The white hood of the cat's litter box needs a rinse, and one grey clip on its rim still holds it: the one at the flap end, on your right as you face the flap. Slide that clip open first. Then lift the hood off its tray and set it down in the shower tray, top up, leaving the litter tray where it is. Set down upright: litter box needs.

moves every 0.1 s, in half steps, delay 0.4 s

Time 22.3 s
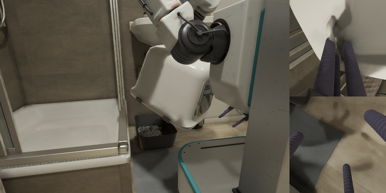C516 R637623507449577539529472592116e729499459 L544502480450574544556567451018e491425412

R500486498
R500486498e500488500 Le504488510
R500482500e498484502 L500498498e504484514
R500478500e498480502 Le504482516
R500478498e498478502 Le504482514
R500472500e498476502 L500496496498500500500e504480516
R500468500e498472502 Le505478520
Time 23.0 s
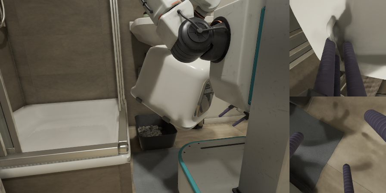C516 R637620506449577539529472592116e730497459 L544502480450574544556567451018e491424414

R500468498e498470502 L500496498e507474520
R500466498e498468502 Le507474522
R500462500e498466502 Le507472524
R500460500e498464502 Le509470526
R500458500e498462502 Le509470528
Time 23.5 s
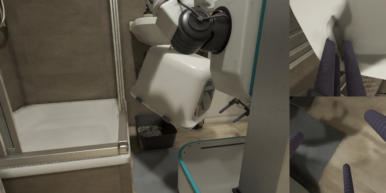C516 R637613507449577539529472592116e730490459 L544502480449574544556567451018e492418418

R500458500e498462502 Le509470528
R500456500e498460502 Le509470530
R500456498e498458502 Le511470530
R500454498e498458502 Le513472530
R498454498e498458502 Le511474530
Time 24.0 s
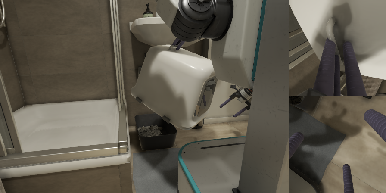C516 R637603507449577539529472592116e730480459 L544502480449574544556567451018e494409424

R498452500e498456502 Le513474530
R500452500e498456502 Le513474530
R500454498e498456502 Le513474530
R500454498e498458502 Le513476532
R498454500e498458502 Le513478532
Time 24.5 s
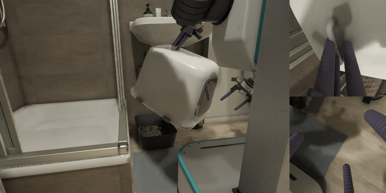C516 R637591506449577539529472592116e730468459 L544502480449574544556567451018e497401432

R498456500e498460502 Le513478530
R500458498e498460502 Le515480530
R500458498e498462502 Le513480530
R500460498e498462502 Le513482530
R500464498e496466504 Le513484530
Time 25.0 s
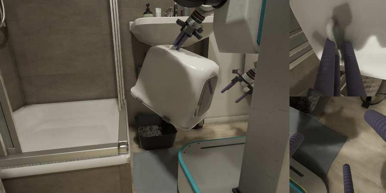C516 R637578507449577539529472592116e730455459 L544502480449574544556567451018e501394440

R500466498e498468504 Le511486526
R500466500e498470502 Le511488522
R500468500e498472502 L500494496e508490518
R498472500e498476502 Le506490516
R498476498e498478502 Le506492514
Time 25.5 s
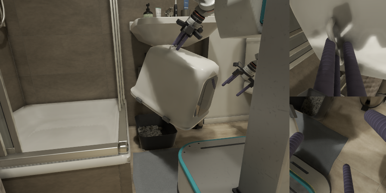C516 R637568506449577539529472592116e730444459 L544502480449574544556567451018e505388449

R500478498e498480502 Le504494510
R500480498e498484502 Le504496508
R500484498
R500486500e498490502 Le502496506
R498490498
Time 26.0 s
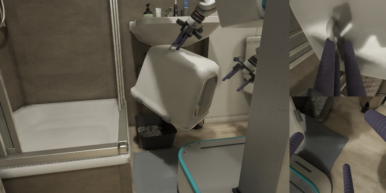C516 R637560507449577539529472592116e730437459 L544502480449574544556567451018e508385454

hold
R500498498
hold
hold
L500490492502494500500
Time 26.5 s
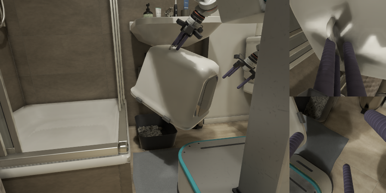C516 R637557507449577539529472592116e730433459 L544502480449574544556567451018e509384456

L502484484502488500500
L505480478502484500500
L503478472502478500500
L501476466500472500500e526480493
L499474462500470500500
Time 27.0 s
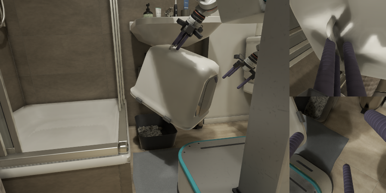C516 R637557507449577539529472592116e730434459 L544502479448574542558567453018e510383456

L493476460502468500500
L487478460504468500500
L479480461502468502500e504482486
L473482463500468502500
L463486465502466500500
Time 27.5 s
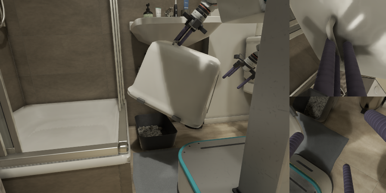C516 R637557507449577539529472592116e730433459 L544496470438574526568567469018e517377454

L453488465502466500500
L439488466502468502500e455492475
L427490468500468502500
L413494472500470500500
L403494475500474502500e421502452
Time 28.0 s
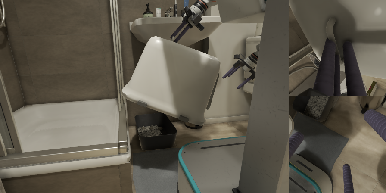C516 R637557507449577539529472592116e730433459 L537493460433574505574567494018e518371449

L399494477502480502500e417508446
L399494481500486502500e420508440
L399492483500492502500e422512434
L399494483500494502500e424516426
L400492485500498502500e428520418
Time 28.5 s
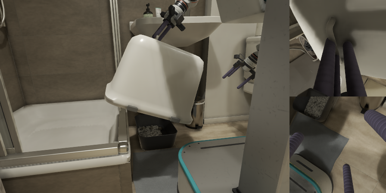C516 R637557507449577539529472592116e730434459 L513492452434573485572568515018e500369438

L398492487500504502500
L402490487500508502500
L408490485500508502500
L428490488500508502500e478506435
L450490493500508502500e499492464
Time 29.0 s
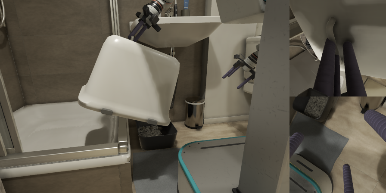C516 R637557507449577539528472592116e730434459 L485491448435573481570568520018e477374418

L464488497500506502500e511484480
L466490497500506502500e516480486
L464490495500506502500e536462499
L460490495500506502500e567434522
L448490495500508502500e581426530
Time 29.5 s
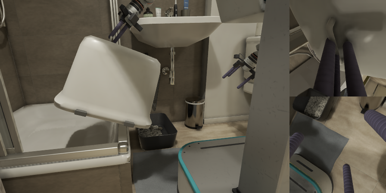C516 R637556507449577539529472592116e730433459 L465491445434574486572568514018e466377396

L438490496500510502500e573440528
L428490496500512502500e559458520
L414492500500512502500e545476527
L404498507498510502500e531486541
L402504515498508502500e524498563
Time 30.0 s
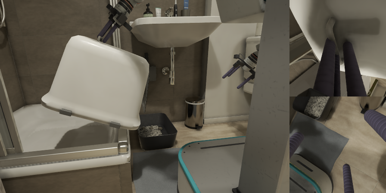C516 R637557507449577539528472592116e730433459 L452490444433574492573568509018e477365395

L405512523500504502500e520510581
L411520528e498528580
L419530532e470546561
L425542534500494502500e453560551
L431554536500492500500e451570551
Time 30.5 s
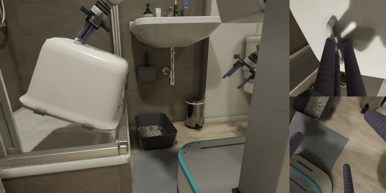C516 R637556507449577539529472592116e730433459 L427492447433574499574567501018e488358402

L441560538500492500500e453574549
L453564533502494500500
L465564527502494500500
L473560523500494500500
L478554519500496500500e475564529
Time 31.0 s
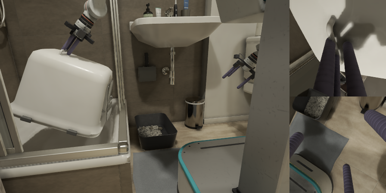C516 R637556507449577539528472592116e730433459 L405505457433574496574568504018e480371419

L482550516e477560521
L486548512502496498500e483554520
L488544510e487552522
L488540510500498500500e486552518
L484536508500498502500e488550516
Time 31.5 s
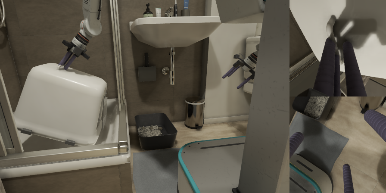C516 R637557507449577539528472592116e730433459 L395523465433574493573568507018e471389430

L472526501e484544504
L458518493
L450524487502500498500
L446528487
L444526490
